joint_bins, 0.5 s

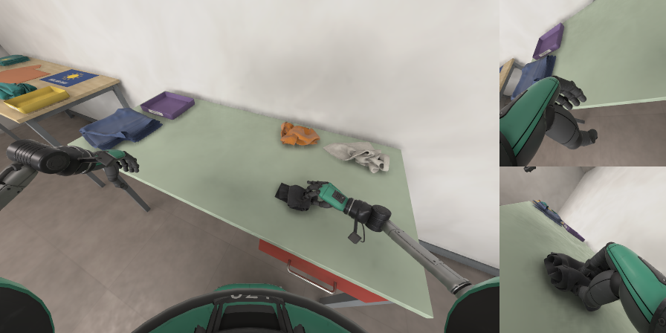R joints -5 46 -17 88 141 -38 -108, 440 -222 825, 42 49 -76, 50 58 65, 4, tips 15 33 124, 22 52 126, 1 51 126, -13 49 123, -28 86 110. L joints -14 59 16 120 51 -67 20, 428 385 968, -1 0 -100, -100 0 1, 52, tips 15 -13 124, 21 -80 125, 4 -81 125, -13 -81 121, -28 -83 110. Torso joints 334. Base. Head 0 46. Camera 99 0 1389, 67 0 -75, 0 -100 0

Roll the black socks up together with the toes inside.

154 176 85 163 96 172 199 0 128 128 128 128 128 128 128 128 128 128 128 128 128 128 128 128 128 128 128 128 128 128 139 128 128 128 128 128 128 128 128 128 128 128 128 128 128 128 128 128 128 128 128 128
